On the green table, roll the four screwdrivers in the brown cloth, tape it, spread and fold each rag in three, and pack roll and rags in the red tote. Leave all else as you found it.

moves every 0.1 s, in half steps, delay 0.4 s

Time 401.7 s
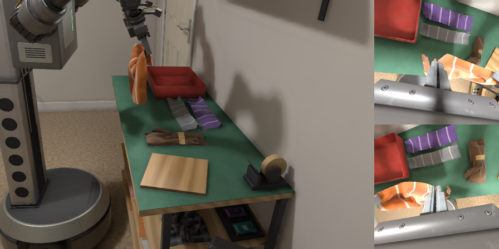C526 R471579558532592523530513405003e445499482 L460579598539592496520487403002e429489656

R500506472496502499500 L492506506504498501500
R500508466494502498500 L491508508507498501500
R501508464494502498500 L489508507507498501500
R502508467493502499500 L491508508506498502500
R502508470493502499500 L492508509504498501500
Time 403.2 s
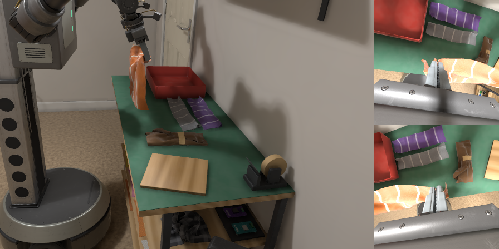C526 R471582547534592516528507404003e443501477 L457582600538592502522493403002e429489653

hold
hold
hold
hold
hold
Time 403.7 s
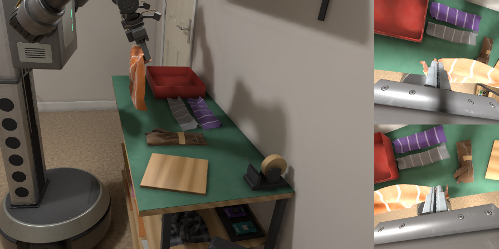C526 R471582547534593516528507404003e444501478 L457582601538592502522493403002e429489653

hold
hold
hold
hold
hold
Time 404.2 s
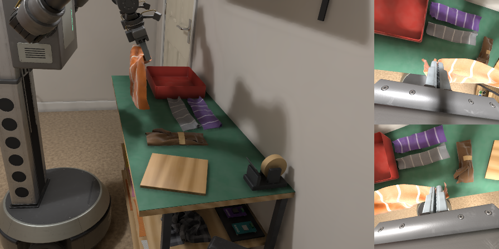C526 R471582547534592516528507404003e444501478 L457582601538592502522493403002e429489653

hold
hold
hold
hold
hold
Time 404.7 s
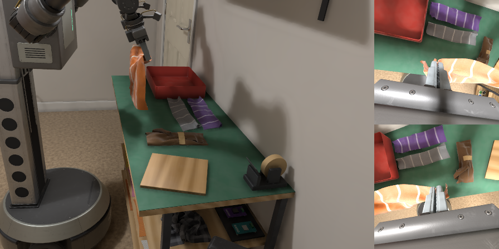C526 R471582547534592516528507404003e444501478 L457582601538592502522493403002e429489653

hold
hold
hold
hold
hold
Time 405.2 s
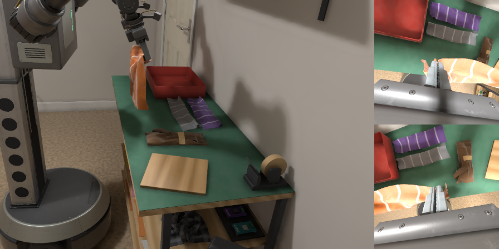C526 R471582547534592516528507404003e444501478 L457582601538592502522493403002e429489653

hold
hold
hold
R501500496498502499500 L499500504503498500500
R502500494496502499500 L498500509504498501500
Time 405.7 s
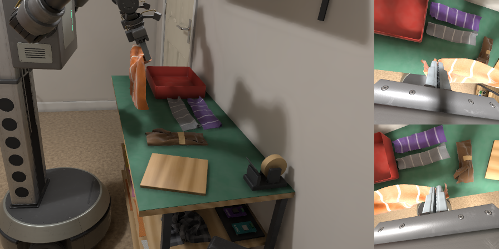C526 R471582547534592516528507404003e444501478 L457582601538592502522493403002e429489653

R502500491496502499500 L498498509504498501500
R501500493496502499500 L498498509504498501500
R501500496
hold
hold
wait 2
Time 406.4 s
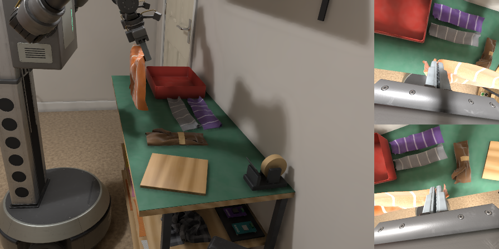C526 R472582546535593514527504404003e444500478 L457582602538593505524496403002e429488652

hold
hold
hold
hold
hold
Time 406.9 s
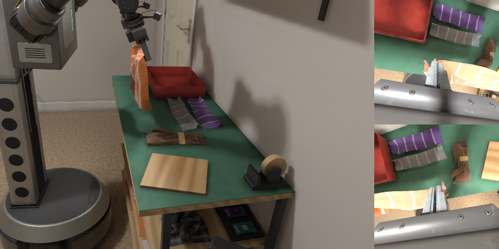C526 R472582546535593513527503404003e444500479 L457582603537593506524497403002e429488652

hold
hold
hold
hold
hold
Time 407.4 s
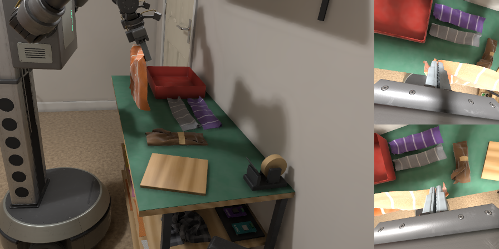C526 R472582546535593513527504404003e444500479 L457582603537593506524497403002e429488652

hold
hold
hold
hold
hold
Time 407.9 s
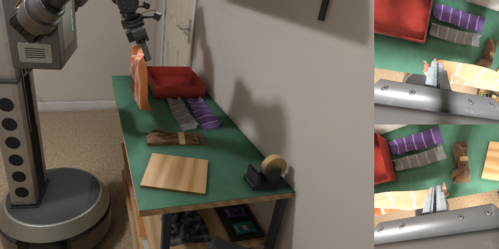C526 R472582546535593513527504404003e444500479 L457582603537593506524497403002e429488652

hold
hold
hold
hold
hold
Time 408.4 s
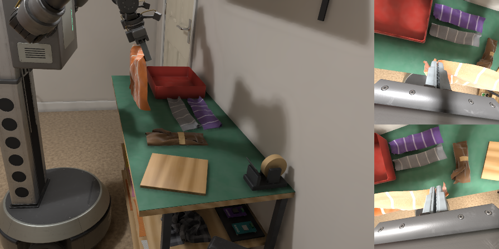C526 R472582546535593513527504404003e444500478 L457582603537593506524497403002e429488652

hold
R486508491497500510500 L488506492499500510500
R476520482493500518500 L477512483497500519500
R473524480492502522500 L473516480496500523500
R471524478491502523500e503502503 L473516480496500523500
R471524478491500523500e503502503 L471514481498500524500
R470524480491500523500 L471514481496500523500
R468524479491502523500 L468514479495500525500
R468526476491500523500 L470516477495500525500
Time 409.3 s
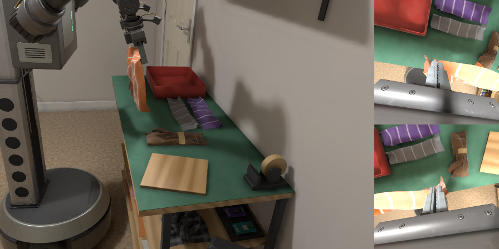C526 R468585543526596510526503403003e444502478 L453584600527596505525498403002e431491652

R468526476492500522500 L468516476496500523500
R465528473495500522500 L465518473495500522500
R462530471496500520500 L462518471495500522500
R462530471495500522500 L459520468495500522500
R462530471493500520500 L461520469495500522500e517528489
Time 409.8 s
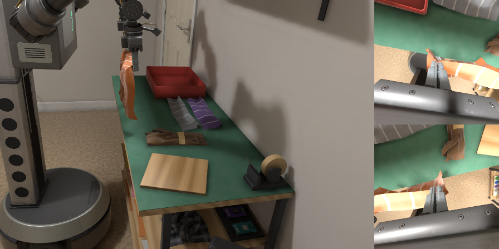C526 R460592537505600501525500403003e446504478 L446588594506600501525500403002e435496652

R465528473494500519500 L464518472495500522500
R476516485497500513500 L476512482496500515500
hold
hold
hold
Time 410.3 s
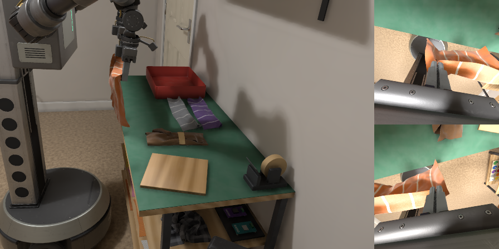C526 R450600529485599496525500403003e448510475 L436593586486599497525500403002e440504649

hold
hold
hold
R500500500
hold
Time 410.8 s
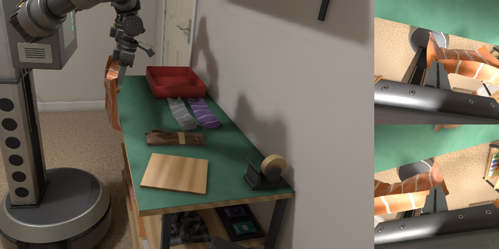C526 R447602527479598495525500403003e449512474 L433595584480598495525500403002e442506648

hold
hold
hold
hold
hold
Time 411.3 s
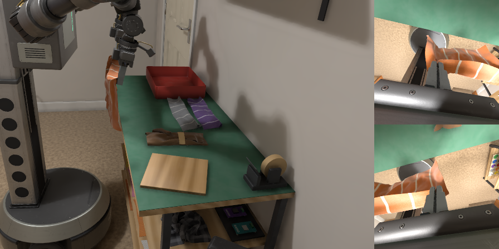C526 R447602527480598495525500403003e449512474 L433595584480598495525500403002e442506648

hold
hold
hold
hold
hold
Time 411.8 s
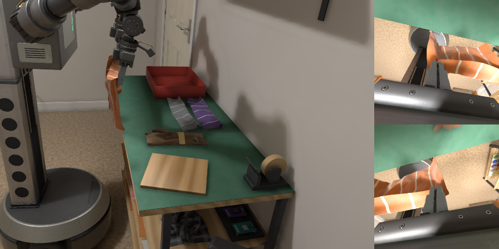C526 R447602527480598495525500403003e449512474 L433595584480598495525500403002e442506648

hold
hold
hold
hold
hold
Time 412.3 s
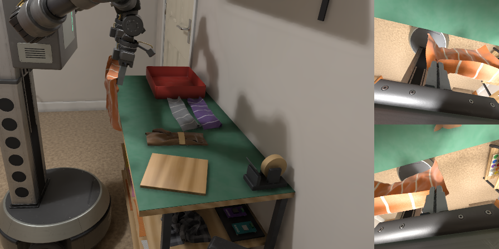C526 R447602527480598495525500403003e449512474 L433595584480598495525500403002e442506648

hold
hold
hold
hold
hold
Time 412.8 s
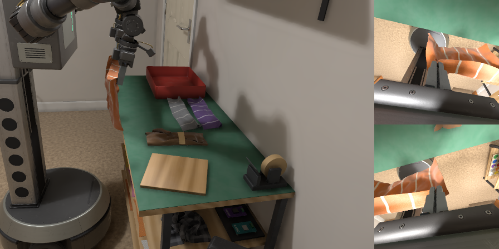C526 R447602527480598495525500403003e449512474 L433595584480598495525500403002e442506648

hold
hold
hold
hold
hold
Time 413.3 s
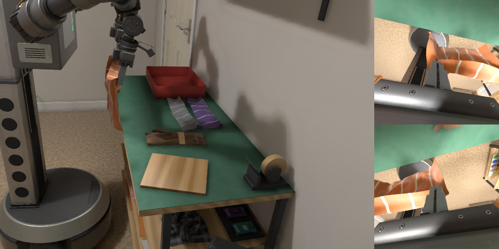C526 R447602527480598495525500403003e449512474 L433595584480598495525500403002e442506648

hold
hold
R505512512 L508510515
R512526526 L517520533
R518530534 L522524539
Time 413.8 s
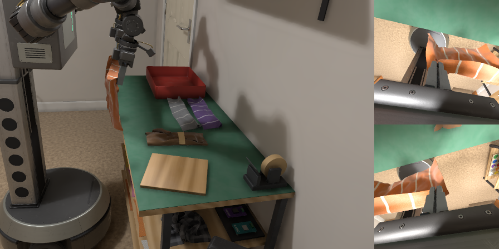C526 R447602527480598495525500403003e449512474 L433595584480598495525500403002e442506648

R520526535500500497500e524508536 L522526539501500498500
R521520534e522504537 L522528537503500497500
R523518532 L520528532
R527518530501500496500 L522530527500500497500
R531520529 L525534523500500497500
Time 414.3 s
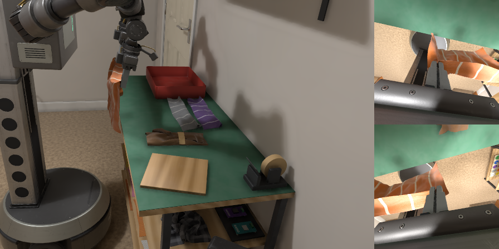C526 R450606532479598495525500403003e453515479 L435598589480598494525500403002e443508653

R533522523501500496500 L526538519503500497500
R535524517 L525538516503500497500
R534526513501500496500 L527538512501500496500
R532528511501500496500 L529536512
R533532510502500494500 L531538510501500496500
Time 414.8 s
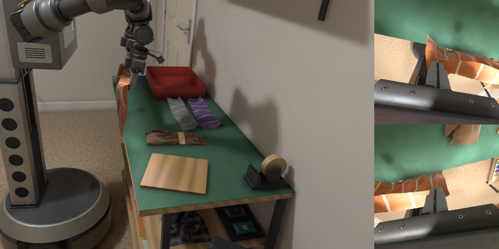C526 R457612541482598495525500403003e459517488 L442607598482598495525500403002e445513658

R533532510 L531538510501500496500e508518494
R533534507501500496500 L532538509501500496500
R532532506500500494500 L533536507501500496500
R530532507500500494500 L532536509501500496500
R531534510501500496500 L532536509501500496500
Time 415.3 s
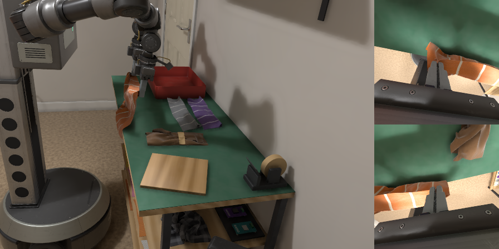C526 R465619544485599496525500403003e462523493 L449616601485599496525500403002e448520658

R532534509501500496500 L532534509501500496500
R530532507501500496500e508518515 L532536509501500496500
R530532507501502496500e507514516 L532536509501500496500
R532532509501502496500e509520518 L532536509501500496500
R533532510501500496500 L533534510501500496500
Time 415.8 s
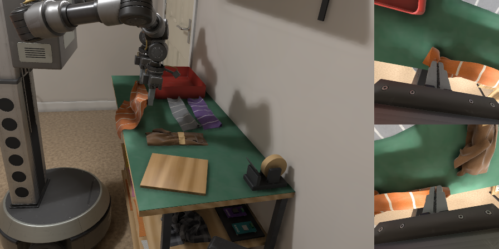C526 R474628546489599497526500403003e466529497 L458626603488599497525500403002e450526657

R535532508501500496500 L536534510502500494500
R533532507501500496500 L535534508502500494500
R533532507501500496500 L535534508501500496500
R532532509502500494500 L535534511501500496500
R533530510501500493500 L536532510500500494500
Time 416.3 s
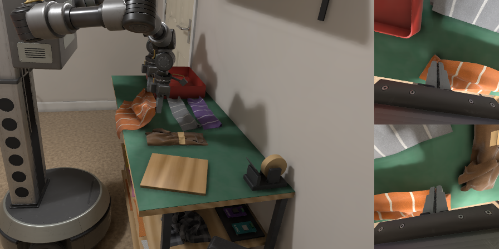C526 R484638549492600498525500403003e468535502 L468637606492600498525500403002e452533655

R535528508 L536532510501500493500
R536526510501500496500 L538528511502500494500
R536526510502500494500 L539526509502500494500
R535524508501500493500 L539524509e504532498
R523514507 L523516507501500496500
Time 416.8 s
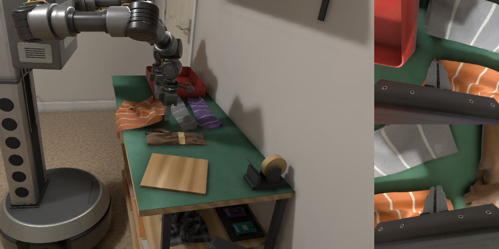C526 R492646551496600499525500403003e470542506 L477646608496600499525500403002e453541653

L507508504
hold
hold
R501500498
hold
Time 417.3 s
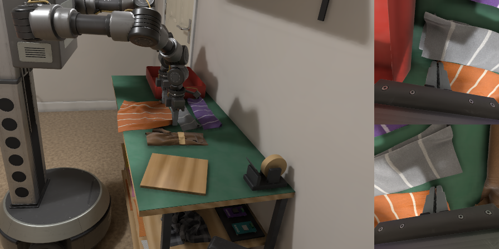C526 R500652553500600500525500403003e471547512 L485652610500600500525500403002e454547651

hold
R501500498
hold
hold
hold
R500506500 L500506500
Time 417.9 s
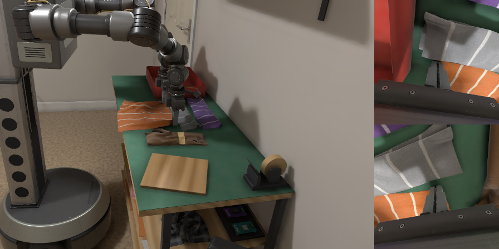C526 R500652553500600500525500403003e471547512 L485652610500600500525500403002e454548651

R500512500500500500510 L502512501500500500510
R500510497500500500506 L499512504500500500507
R502506494500500500508 L498512506500500500511
R502506494 L498512509
R503506490499500502512 L498508512500500500511
R503506487 L498506512
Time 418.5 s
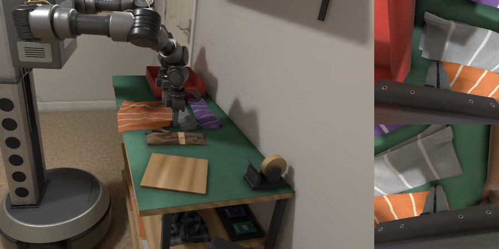C526 R501653553500600500525500403006e471548512 L485652610500600500525500403002e454548651

R501506493500500500507 L498506509500500500506
R501504493 L497506510502500501500
R500504494500500500506 L498506509502500501506
R501506493 L495506512
R501506493500500500506 L497506510502500501505
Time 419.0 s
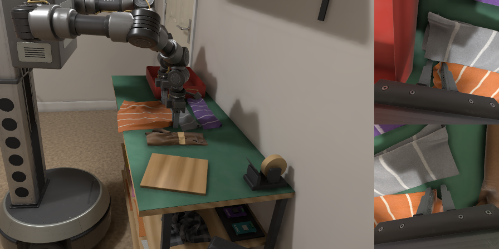C526 R501653551500600500526500403020e471548510 L485653611501600500525499403020e454548653

R501504490 L495506512
R501504493 L497506510
R501504493
R500500494497500500500e500504497 L496502507
R498480496e498498493 L496482505
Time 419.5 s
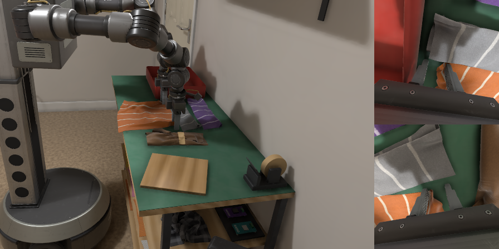C526 R501653549500600501525501403038e471548508 L484653614501600500525499403038e454548655

R498458499 L497458503
R496446499500506500500 L496444499500494500500
R491450498500514500500 L491448498500488500500
R487458497500524500500 L487458497500476500500
R485466496499532502500 L485466496500468500500
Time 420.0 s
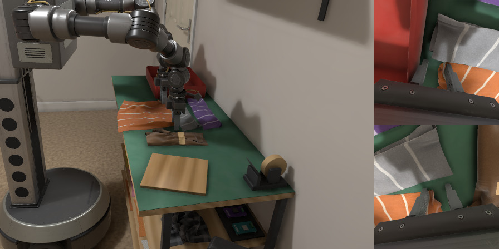C526 R501652548500600500525500403038e471548507 L484652615500600500525500403037e454547657

R483470496499536502500 L483468496500464500500
R483468496500536500497 L483470496502464501500
R481468494500538500500 L481470494500462500500e496480505
R481470494500538500500 L481470494500462500500
R481474497500538500500 L481472494500462500500
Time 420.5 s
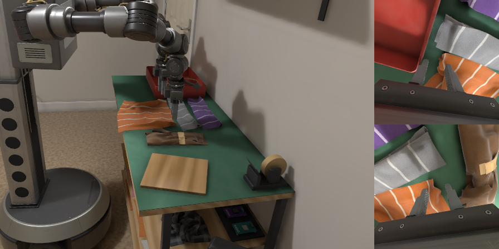C526 R499639548500600500509500400038e469541502 L481639614500600500541500409037e453539660

R481480497500536500500 L483480496499464502500
R483484496499536502500 L484484494499462502500
R484488497499538502500 L484488494502462501500
R483490499502538501500 L484490491500462500500
R481490497502536501500e495492488 L484490491500464500500
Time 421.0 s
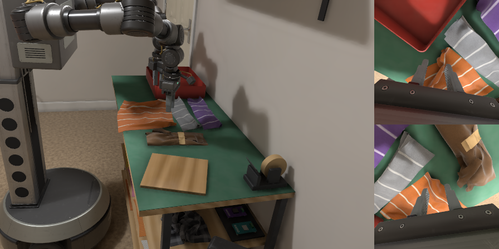C526 R494632546501600500475500403035e468538497 L476632613501600500569500428037e452535662

R483490496500536500500e495484493 L484490494500464500500
R483488499500536500500e494476498 L484488494500464500500
R483488499500536500500e495482496 L484490494500464500500e497486497
R481488497499538502500 L485490493500464500500e496478492
R483490496500538500500 L484488491500462500500e497480495
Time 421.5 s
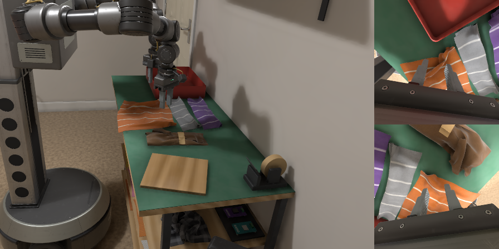C526 R490628545500600501444500417035e466537494 L472628611500600500590500456037e451535663

R484490497500536500500 L484488491500462500500
R484488497500536500500 L484490491499464502500
R484488497500538500500e494484495 L484490494499464502500
R483490499500538500500e493476499 L484490494500462500500e498486496
R483490499499534502500e496482499 L484490494500466500500e495474490
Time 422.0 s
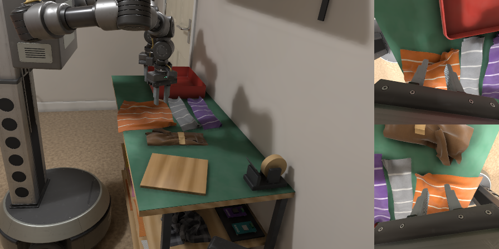C526 R485625545500600500421500439035e465533492 L469626609501600500599499485037e451531663

R488494498500520500500e497492497 L490492497500480500500
R496498499500508500500 L497496497500492500500
R500500500
L502502501
hold
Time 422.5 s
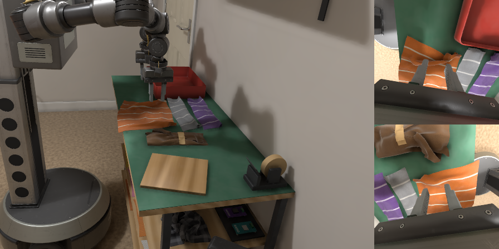C526 R481623544501600500405501469035e464529491 L464623607500600500598500519037e450529662

hold
R497500500
R497500500
hold
hold
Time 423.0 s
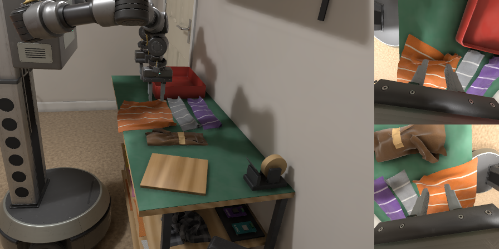C526 R480622544500600500403500475035e464529490 L464622607500600500597500526037e450528662

R504526501 L500528497500512500500
R510554503 L500556494500522500500
R515570504 L502568494502526501500
R515568504 L504568493500526500500
R510564503 L502564494500524500500
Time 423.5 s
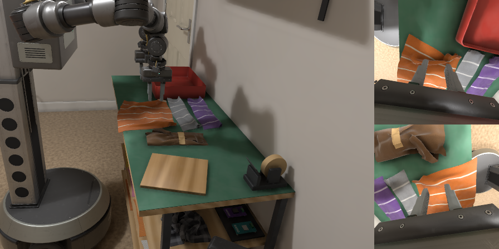C526 R480622544501600500403501475035e464529490 L464623607501600500597499525037e450528662

R507560504 L500562494500522500500e507538482
R506554502 L500554494498516499500
R504550501 L501550498498510499500
R502542501e504524508 L500540500500506500500
R500534500 L500532500
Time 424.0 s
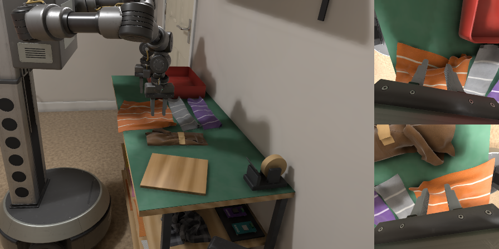C526 R483638545500600500403500475035e467541494 L464639606500600500600500504037e453540658

R500522500 L499522502500502500500
R500514500 L499516502500500500500
R498510499 L496510507500494500500
R500504497 L492504512500486500497
R501502496 L490504518500484500500
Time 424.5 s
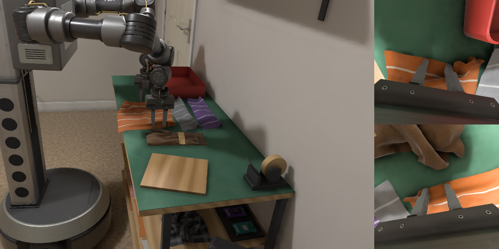C526 R484651545500600500403500475035e468549496 L464651605500600500600500495037e454548655

R502502494 L492504519500484500500
R501502493 L490504521502482501496
R501502493 L489504519502482501508
R502502491 L489504519502484501500e498500512
L489504519502484501500e498498512
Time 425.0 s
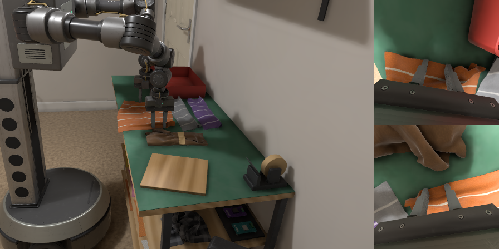C526 R484653545500600500403500475035e468550496 L463653607500600499600500503037e454550658

R501504493 L489504519502484501500
R500498494 L487500518502486501500
R498478493 L491482511502490501500
R491452495 L493458502500494500500
R472434492 L487438494500496500500
